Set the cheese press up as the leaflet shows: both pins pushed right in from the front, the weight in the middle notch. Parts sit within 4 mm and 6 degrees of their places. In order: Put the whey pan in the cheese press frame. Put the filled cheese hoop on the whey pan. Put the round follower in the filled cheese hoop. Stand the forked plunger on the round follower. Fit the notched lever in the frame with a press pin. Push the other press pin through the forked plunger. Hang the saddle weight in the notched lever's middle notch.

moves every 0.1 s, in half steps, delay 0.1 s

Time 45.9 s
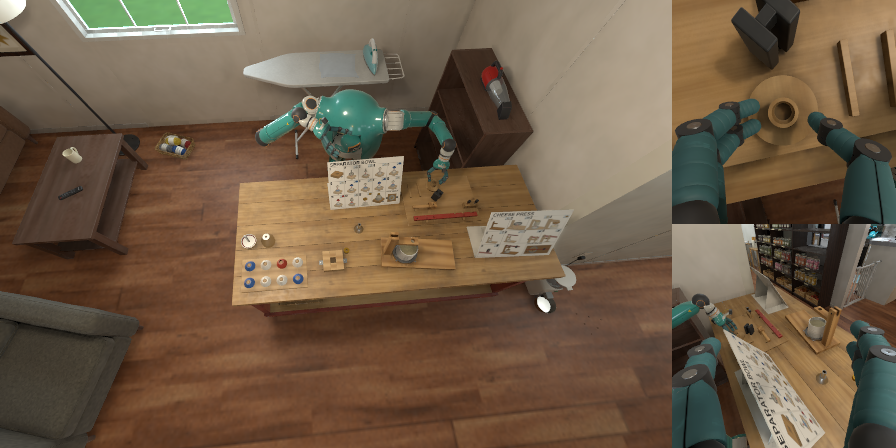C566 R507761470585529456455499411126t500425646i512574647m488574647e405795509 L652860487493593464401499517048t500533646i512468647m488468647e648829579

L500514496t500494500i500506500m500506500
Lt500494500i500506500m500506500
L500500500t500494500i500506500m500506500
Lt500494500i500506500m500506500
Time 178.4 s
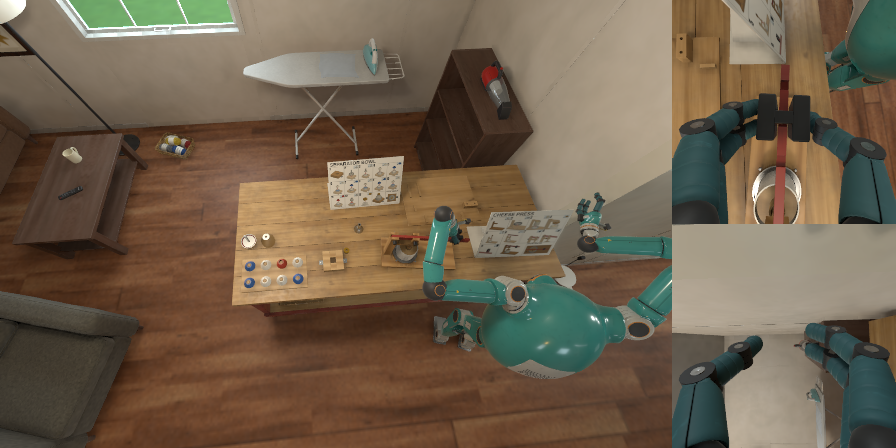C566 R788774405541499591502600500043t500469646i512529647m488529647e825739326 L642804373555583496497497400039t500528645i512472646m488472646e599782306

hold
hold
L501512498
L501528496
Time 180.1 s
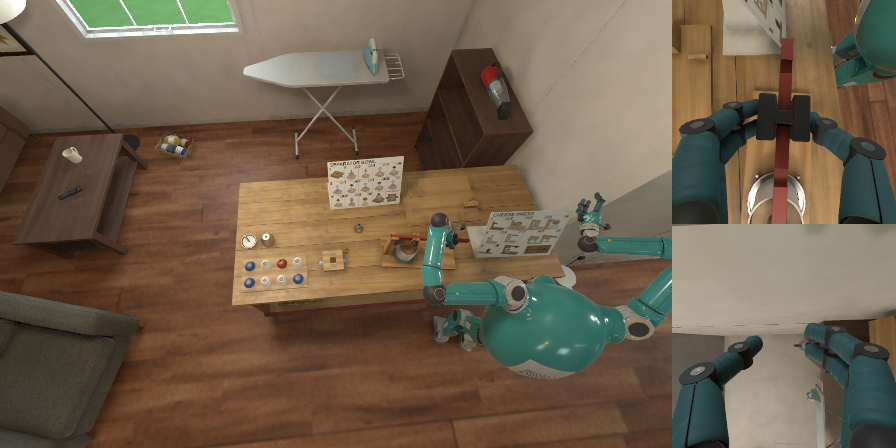C566 R788774405541499591502600500043t500469646i512529647m488529647e825739326 L642818372555583497496498400039t500528645i512472646m488472646e598785302

Lt500502500i500498500m500498500
Lt500503500i500497500m500497500
L498496499t500503500i500496500m500496500
L496482499t500508500i500493500m500493500
L494466500m500495500
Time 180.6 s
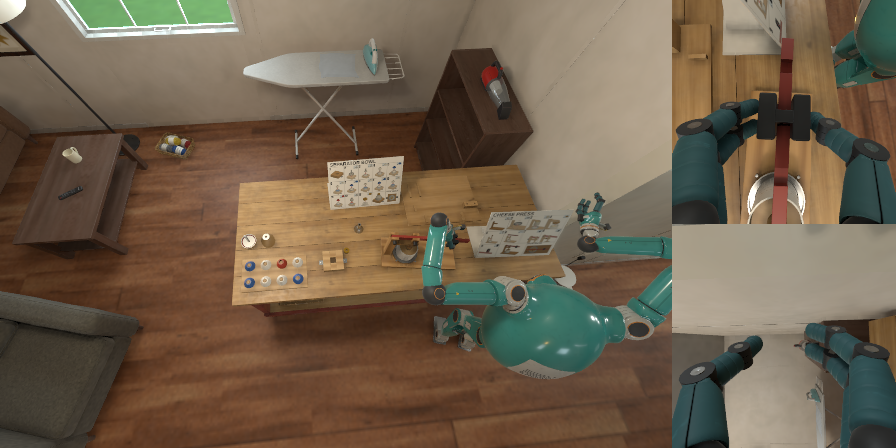C566 R788774405541499591502600500043t500469646i512529647m488529647e825739326 L642817372555583496497498400047t500532646i512468647m488468647e598785302

L491456501t500505500i500496500
L487448502
L485442501m500499500
L483436500e499494521
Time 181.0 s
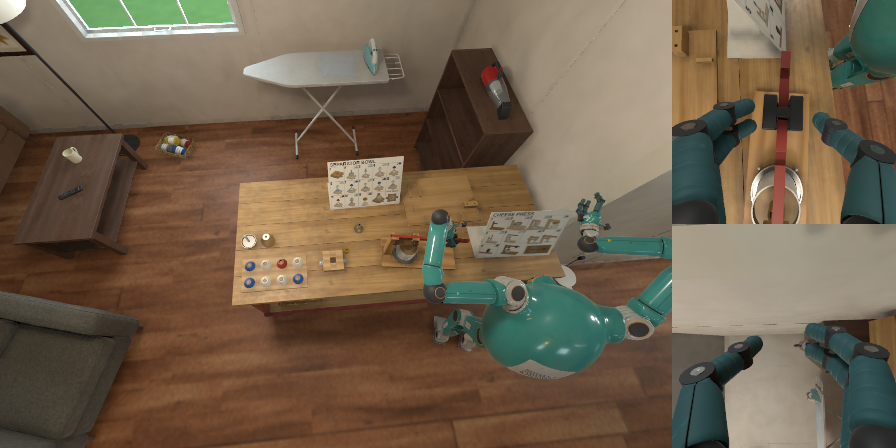C566 R788774405541499591502600500043t500469646i512529647m488529647e825739326 L640810372555584497497498400058t500538646i512463647m488464646e599783304

L478430501e500492525
L476428502e503486529
L478440501
L485454501
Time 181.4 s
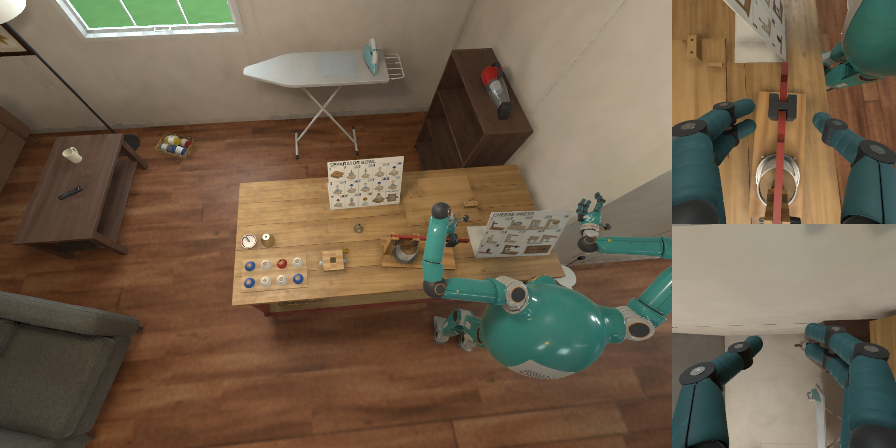C566 R788774405541499591502600500043t500469646i512529647m488529647e825739326 L635793373555584497497498400058t500538646i512463647m488463646e599781309

L492474499
L496492499
hold
hold
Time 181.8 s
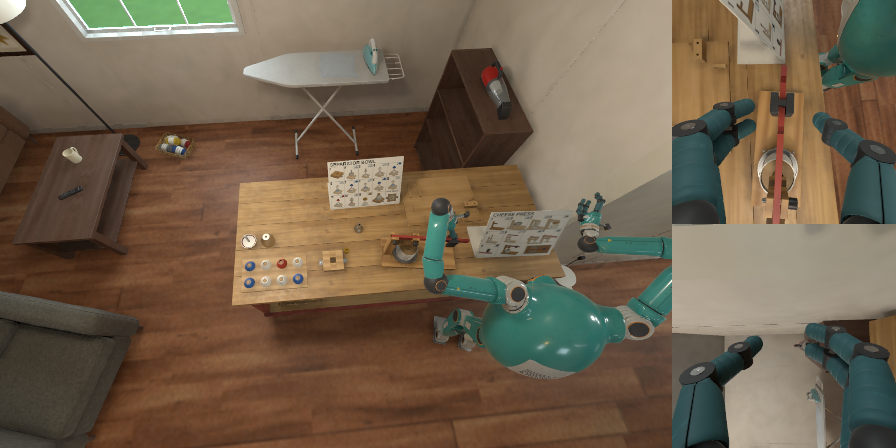C566 R788774405541499591502600500043t500469646i512529647m488529647e825739326 L633787373555584497496498400058t500538646i512463647m488463646e599779312

hold
hold
hold
hold
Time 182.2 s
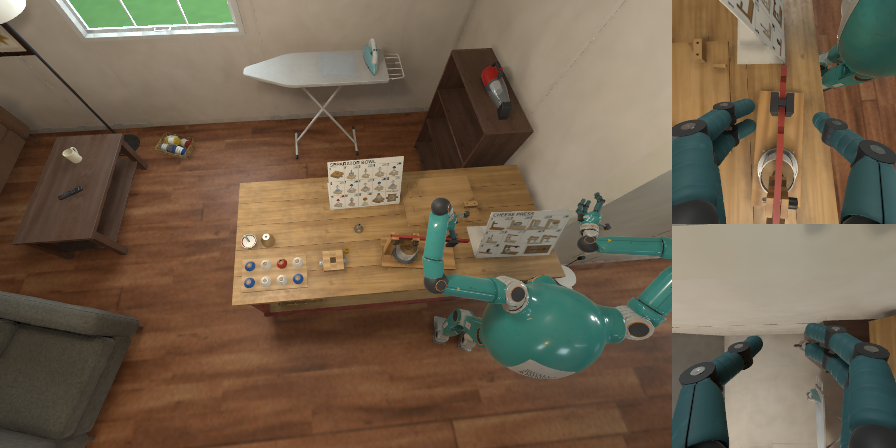C566 R788774405541499591502600500043t500469646i512529647m488529647e825739326 L633787373555584496496498400058t500538646i512463647m488463646e599779312

hold
hold
hold
hold
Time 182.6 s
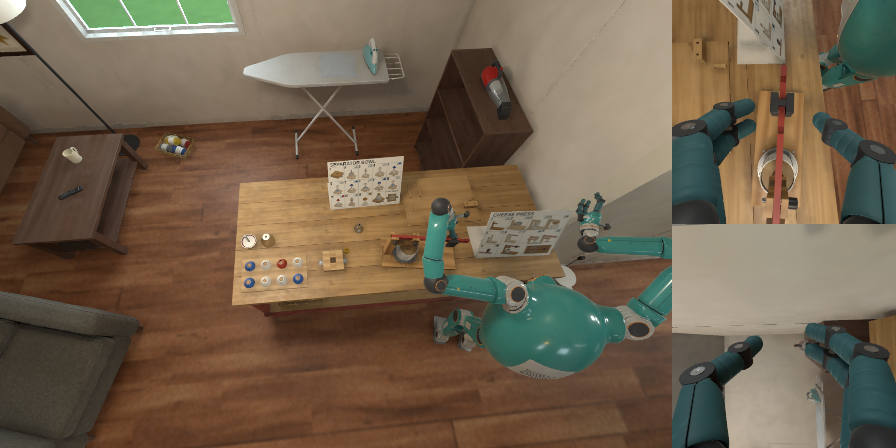C566 R788774405541499591502600500043t500469646i512529647m488529647e825739326 L633787373555584496496498400058t500538646i512463647m488463646e599779312

done
